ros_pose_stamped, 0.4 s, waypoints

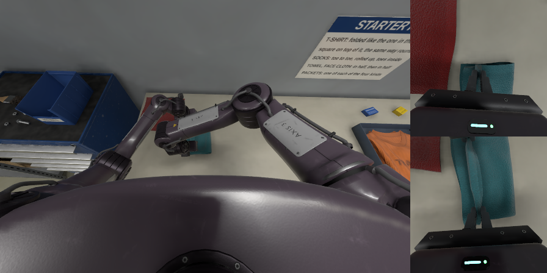R 394 74 41, 35 -19 -92, -1 -98 20, 10. L 565 82 38, 28 -19 -94, 0 -98 20, 8. Base. Head 0 63. Camera 119 1 714, 45 0 -89, 0 -100 0
right_pose: {position: {x: 0.3942, y: 0.0742, z: 0.0406}, orientation: {x: 0.980, y: 0.014, z: 0.176, w: 0.098}}
right_gripper: {position: 0.0103}
left_pose: {position: {x: 0.5647, y: 0.0823, z: 0.0383}, orientation: {x: 0.985, y: 0.014, z: 0.141, w: 0.099}}
left_gripper: {position: 0.0083}
base: {forward: 0.0000, left: 0.0000, turn_left: 0.000}
head: {pan: -0.001, tilt: 1.100}

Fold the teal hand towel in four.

right_pose: {position: {x: 0.3943, y: 0.0871, z: 0.0420}, orientation: {x: 0.981, y: 0.011, z: 0.175, w: 0.079}}
right_gripper: {position: 0.0423}
left_pose: {position: {x: 0.5646, y: 0.0954, z: 0.0399}, orientation: {x: 0.987, y: 0.015, z: 0.140, w: 0.079}}
left_gripper: {position: 0.0481}
base: {forward: 0.0000, left: 0.0001, turn_left: 0.001}
head: {pan: 0.001, tilt: 1.099}
